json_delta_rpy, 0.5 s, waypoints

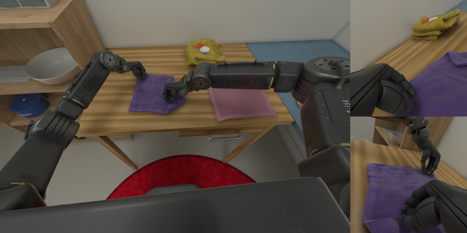R 506 -16 799, -17 28 -94, 77 64 5, 6, tips 13 30 105, 18 49 105, 4 49 105, -10 50 102, -23 51 91. L 667 99 798, -7 -35 -94, -89 45 -10, 5, tips 13 -31 104, 17 -48 105, 3 -48 105, -11 -49 102, -23 -51 92. Base. Head -6 57. Camera 122 -7 1266, 54 -5 -84, -10 -100 0

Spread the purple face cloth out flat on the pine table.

{"right": {"position": {"x": -17.8, "y": -17.4, "z": -2.9}, "rotation": {"roll": -0.5, "pitch": 0.1, "yaw": 0.0}, "grip": 0.08, "thumb": {"thumb_x": -1.0, "thumb_y": -0.2, "thumb_z": 0.0}, "middle": {"middle_x": -0.5, "middle_y": -0.8, "middle_z": 0.0}, "ring": {"ring_x": -1.0, "ring_y": -0.6, "ring_z": 0.1}, "little": {"little_x": -0.2, "little_y": 0.3, "little_z": 0.0}}, "left": {"position": {"x": -0.1, "y": 1.1, "z": -4.7}, "rotation": {"roll": -0.1, "pitch": 0.5, "yaw": 0.0}, "grip": 0.07, "thumb": {"thumb_x": 0.0, "thumb_y": 0.1, "thumb_z": 0.0}, "index": {"index_x": 0.0, "index_y": -0.1, "index_z": 0.0}, "middle": {"middle_x": 0.0, "middle_y": -0.2, "middle_z": -0.2}, "ring": {"ring_x": -1.5, "ring_y": -6.4, "ring_z": 2.6}, "little": {"little_x": 0.0, "little_y": -0.8, "little_z": 0.0}}, "base": {"forward": -0.2, "left": 0.0, "turn_left": 0.0}, "head": {"pan": 0.0, "tilt": -0.1}}
